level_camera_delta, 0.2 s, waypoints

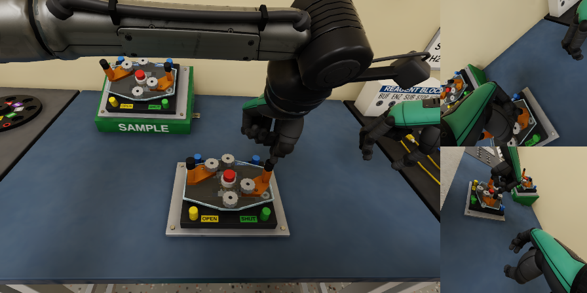R 320 273 279, -1 100 0, -82 -1 57, 33, tips 15 23 124, 23 71 125, 7 71 125, -10 40 66, -21 39 60. L 103 261 257, 1 99 -17, 2 -17 -99, 0, tips 21 -44 80, 18 -44 123, 6 -44 75, -10 -40 66, -23 -39 60. Base. Head -16 32. Camera 380, 4 68 73, 100 -5 0

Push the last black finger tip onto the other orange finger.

R500500501500499500501t499501500i500499500r500500500l500500500 L480480500500499501500t500499500i498489503m500500500r500500500l500500500 B500500500 E499500
